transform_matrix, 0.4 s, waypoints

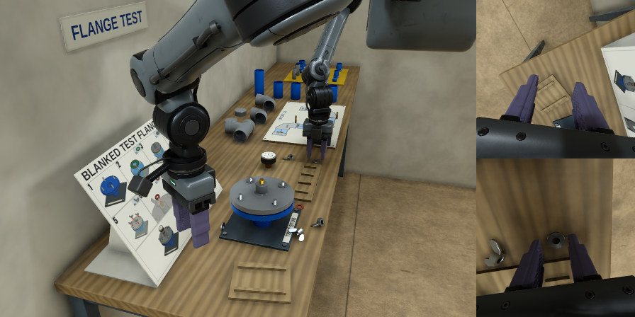R 216 -332 28, 0 0 -100, -100 0 0, 35. L 336 400 214, 0 0 -100, 81 -58 0, 47. Base. Camera 74 893 636, 29 -84 -45, -95 -32 -3
right matrix: -0.001 -1.000 -0.002 0.216 -1.000 0.001 -0.003 -0.332 0.003 0.001 -1.000 0.028; gripper: 0.035
left matrix: 0.583 0.813 -0.001 0.336 0.813 -0.583 0.002 0.400 0.001 -0.002 -1.000 0.214; gripper: 0.047
base: 0.000 0.000 0.000

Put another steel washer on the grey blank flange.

right matrix: -0.001 -1.000 -0.001 0.216 -1.000 0.001 -0.003 -0.332 0.003 0.001 -1.000 0.011
left matrix: 0.581 0.814 -0.001 0.336 0.814 -0.581 -0.004 0.399 -0.004 0.001 -1.000 0.214
base: -0.001 -0.001 0.000
